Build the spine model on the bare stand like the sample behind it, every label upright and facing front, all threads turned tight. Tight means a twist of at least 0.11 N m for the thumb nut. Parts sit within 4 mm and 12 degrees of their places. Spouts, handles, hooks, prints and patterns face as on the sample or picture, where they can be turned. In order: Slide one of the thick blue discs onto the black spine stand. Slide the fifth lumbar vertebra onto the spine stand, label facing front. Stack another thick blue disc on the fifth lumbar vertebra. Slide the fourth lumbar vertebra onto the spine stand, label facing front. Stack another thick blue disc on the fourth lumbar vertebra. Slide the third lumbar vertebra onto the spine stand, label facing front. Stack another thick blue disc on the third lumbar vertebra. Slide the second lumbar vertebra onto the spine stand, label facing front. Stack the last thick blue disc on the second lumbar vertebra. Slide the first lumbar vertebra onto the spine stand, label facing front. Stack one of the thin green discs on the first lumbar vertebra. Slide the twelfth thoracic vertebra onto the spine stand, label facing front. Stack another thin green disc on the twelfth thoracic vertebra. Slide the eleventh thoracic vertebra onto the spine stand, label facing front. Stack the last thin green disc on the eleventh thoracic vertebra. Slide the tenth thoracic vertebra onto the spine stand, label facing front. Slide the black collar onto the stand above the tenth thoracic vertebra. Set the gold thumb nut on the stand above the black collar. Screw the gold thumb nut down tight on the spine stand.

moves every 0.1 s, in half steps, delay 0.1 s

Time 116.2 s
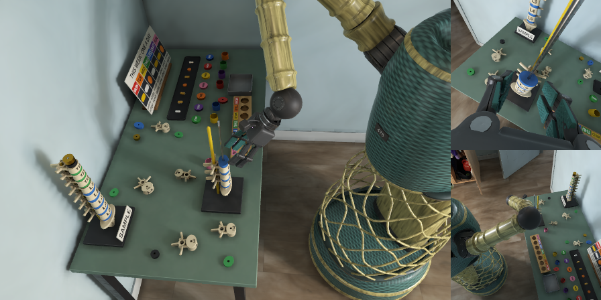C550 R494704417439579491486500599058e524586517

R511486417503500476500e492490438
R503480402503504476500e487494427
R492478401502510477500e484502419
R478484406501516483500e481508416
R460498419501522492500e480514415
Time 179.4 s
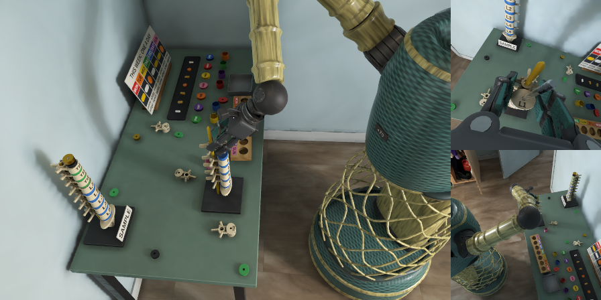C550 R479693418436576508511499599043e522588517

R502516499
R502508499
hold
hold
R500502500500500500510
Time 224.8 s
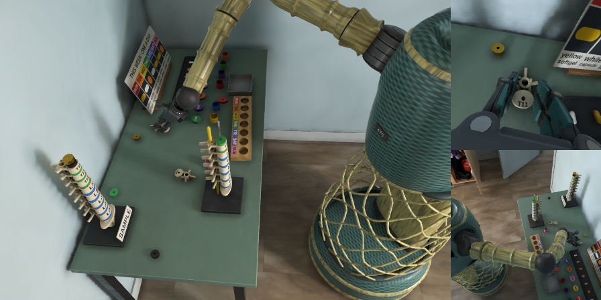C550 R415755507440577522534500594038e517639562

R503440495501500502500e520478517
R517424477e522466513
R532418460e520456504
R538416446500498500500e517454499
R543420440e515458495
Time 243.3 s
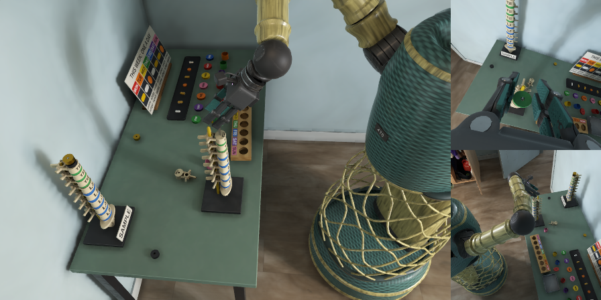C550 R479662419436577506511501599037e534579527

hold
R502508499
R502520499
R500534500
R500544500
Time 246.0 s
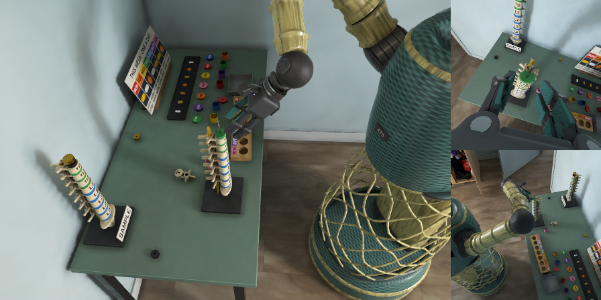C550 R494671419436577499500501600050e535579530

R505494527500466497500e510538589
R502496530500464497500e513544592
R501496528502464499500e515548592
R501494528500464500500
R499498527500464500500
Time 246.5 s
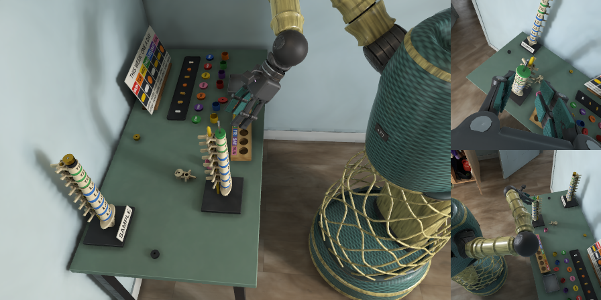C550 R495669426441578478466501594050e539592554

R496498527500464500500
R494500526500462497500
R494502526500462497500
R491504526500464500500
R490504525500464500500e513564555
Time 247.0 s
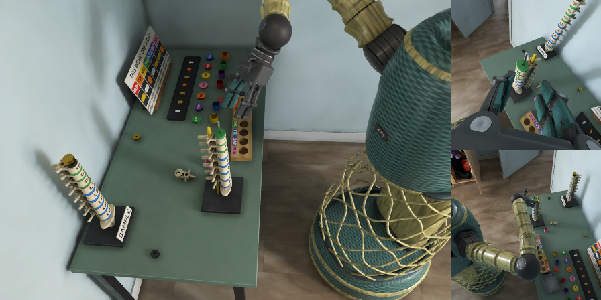C550 R493670434453578459435501576050e544607574

R490506522500464500500e510564549
R487510522500464500500e509558542
R483514520500464500500e506554535
R482514518500464500500e502550527
R479518518500464500500
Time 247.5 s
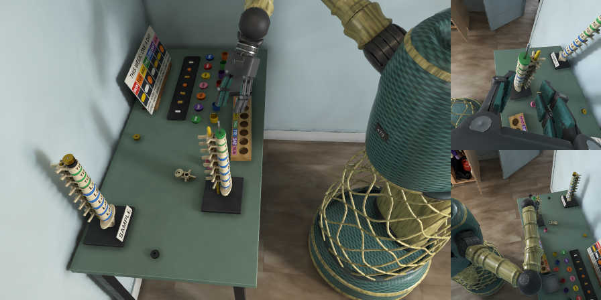C550 R488673441471578444412501547050e546623585

R477520517500462500500
R476524515500462500500
R472528513498464501500
R469530510498464501500
R467534510501464502500
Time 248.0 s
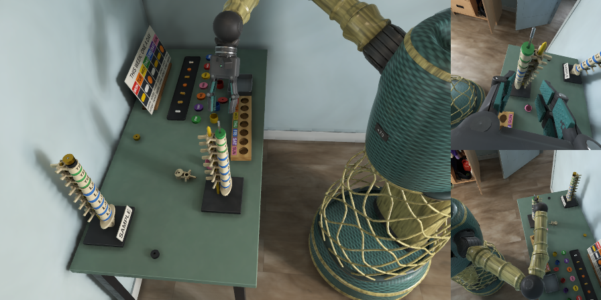C550 R480681445492578437401501513050e543633587

R464540507501464502500
R463544506498462501500
R460550505498462501500e459528474
R456554504500464500500e456526470
R453558501500464500500e450528463
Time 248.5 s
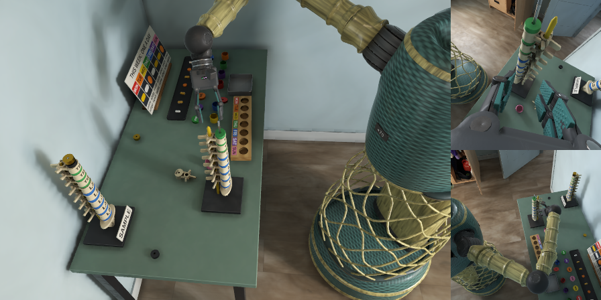C550 R470693447512577438402501481050e532640580

R452562499498464501500e447528456
R451568497498466501500
R448574494500464500500
R447580493500464500500
R444582493500466500500
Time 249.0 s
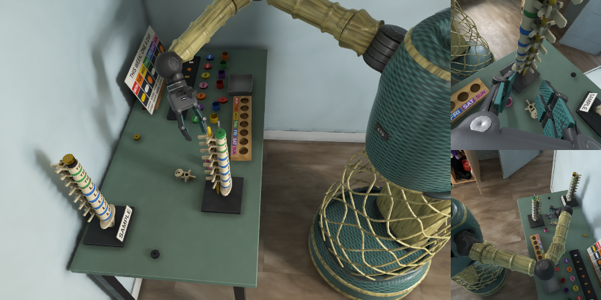C550 R456713446533577445414501449050e517647565

R444584493498464501500
R444586490498466501500e442550420
R448584489501468502500
R454580489501470502500
R464564491501474502500
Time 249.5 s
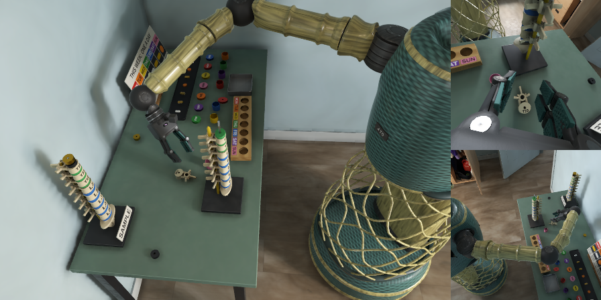C550 R441736444550576458435500424050e501660542

R474552494501478502500
R482536497500484503500
R490526498501488502500
R496512498501492502500
R499506498501496502500
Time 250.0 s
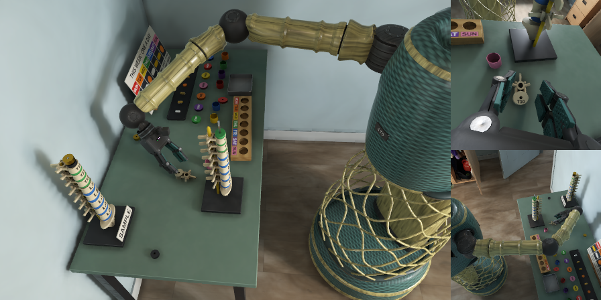C550 R436746443555576466447500415050e497665531

hold
hold
hold
hold
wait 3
R503506497
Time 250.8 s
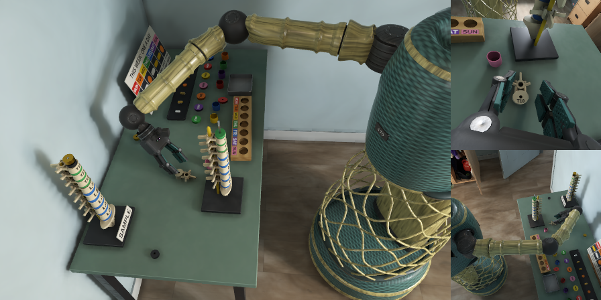C550 R436746443555576466448500415050e496665531

R506516498
R509528498500502500500e502516506
R510536497e502522506
R507536496
R505532496
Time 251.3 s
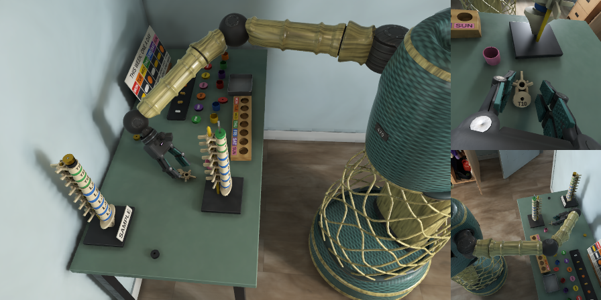C550 R438755442555576466447500415050e497670531

R503520497
R502508499
hold
hold
R502498499500500500476
hold
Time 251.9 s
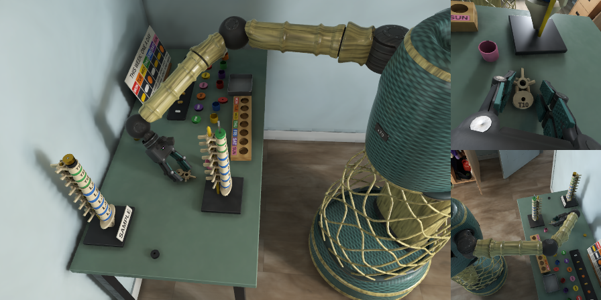C550 R438757442555576466447500415050e496671530

hold
hold
hold
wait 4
R500492500
R500480500
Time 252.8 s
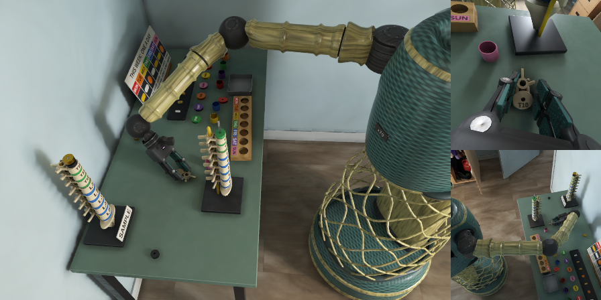C550 R438756442555576466447500415036e496671530

R502460499501502502500
R503442500501506502500
R504432502500518500500
R507432502499530498500e524470556
R511432504499536498500e532474568
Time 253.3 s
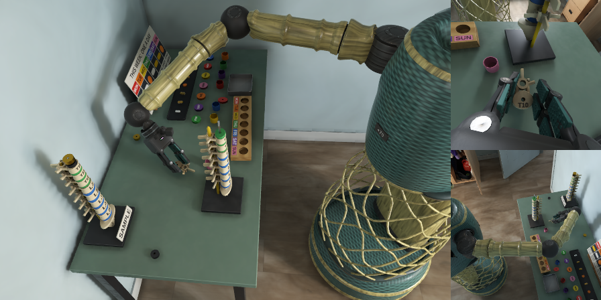C550 R439741443549577459436500423036e500662539

R514432507499536498500
R514428507499536498500
R515428505499536498500
R516428507500536500500
R518428509500536500500
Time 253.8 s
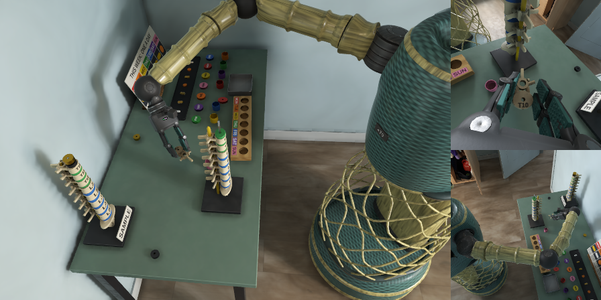C550 R443722445532576444413500450036e510652556

R516428507500536500500
R516426507500538500500e545470553
R518426506499536498500
R519426507499536498500
R518426506500536500500
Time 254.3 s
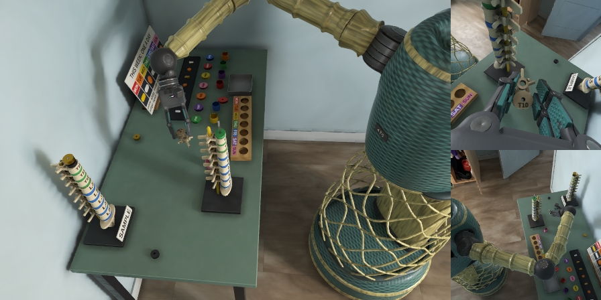C550 R448702447511576436401500484036e523642571

R520426504500536500500
R520430504500536500500
R520432502500536500500e539466527
R518434500500536500500e537464521
R520434499501536502500e534460515
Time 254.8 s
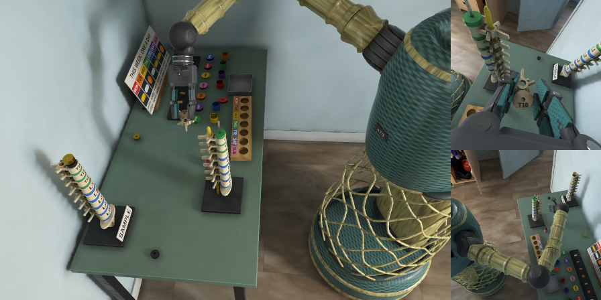C550 R453682448488576436402500519036e534632579

R521436497503536500500
R520440496502536499500
R519444494500536500500
R519446492500538500500
R521450490502538499500e524444488
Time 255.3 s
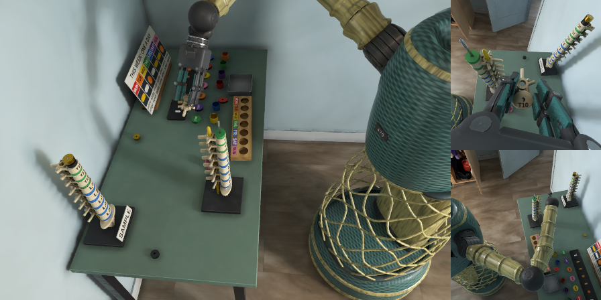C550 R458666447466576444414500552036e543618580

R522454489502536499500e520446483
R521458487500536500500e520440477
R520460486500538500500e518436472
R520464483502538499500
R520470480502538499500
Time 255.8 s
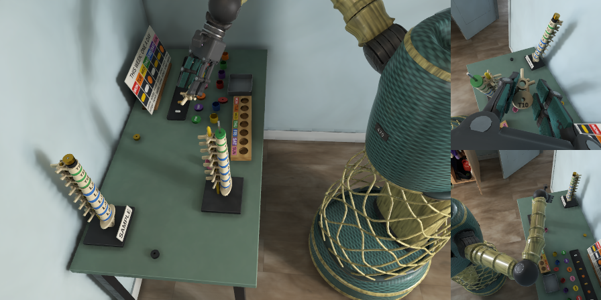C550 R464655444450576459437500578036e548601573

R520474477500538500500
R520478477500536500500e510436447
R520482477500536500500e508438441
R519486476502538499500e507436434
R519490470502538499500e505436425
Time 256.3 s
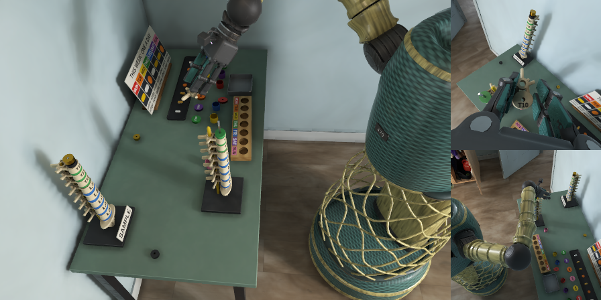C550 R470649437438577482472500596036e551583558

R520496468500536500500e503440421
R520500468501536502500e502444416
R520504468500538500500
R520508465500538500500
R519510463500536500500
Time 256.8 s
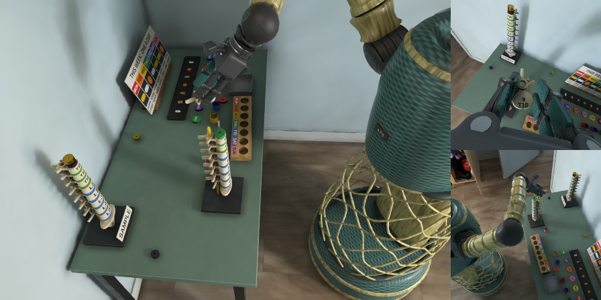C550 R475650429436576502504500600035e552568534

R517512467500532500500e495468415
R515512471500528500500e493478424
R510512475500522500500e495484436
R509510479500518500500e496488446
R509510482500516500500e496492456
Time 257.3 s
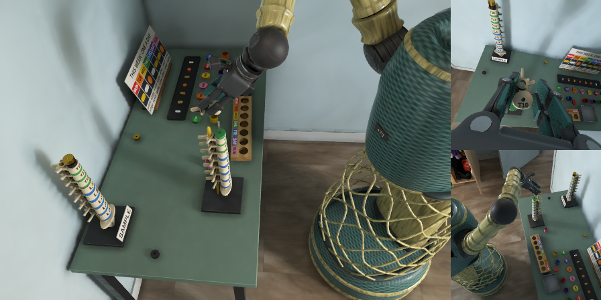C550 R478653421438576518529500596035e551561514

R508508485500514500500
R505504490500508500500
R502500496500504500500
hold
hold
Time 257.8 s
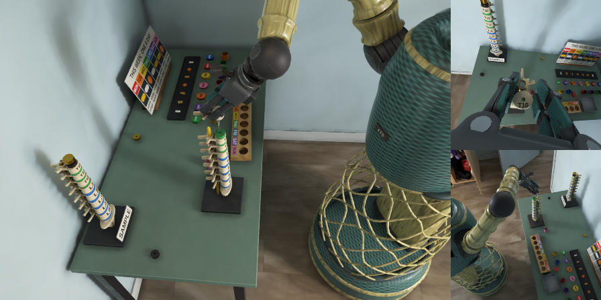C550 R479654419440576523536500593035e551560508

hold
R502500499
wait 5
R500506500
R498514501501500502500
R498520501
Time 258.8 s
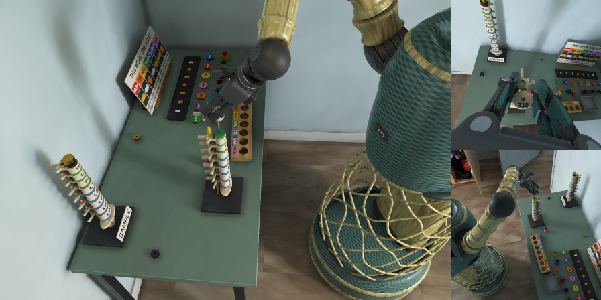C550 R479656419439576523536500593035e551560508

R500524500500500503500
R502522499e490506495
R502516499
R500510500
R500506500
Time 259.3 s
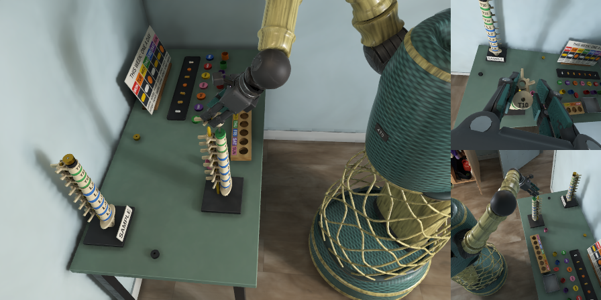C550 R479661419439575523536501593035e549561506

hold
hold
hold
R502506499
R502516499
R500528500
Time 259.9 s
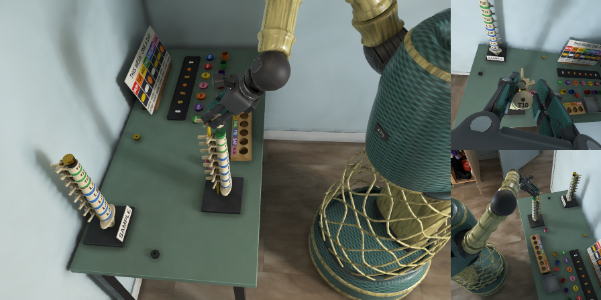C550 R479663419439575523536501593035e548562505

R500538500e482510489
R500536500e481510490
R500530500e487508490
R503518500
R502508499
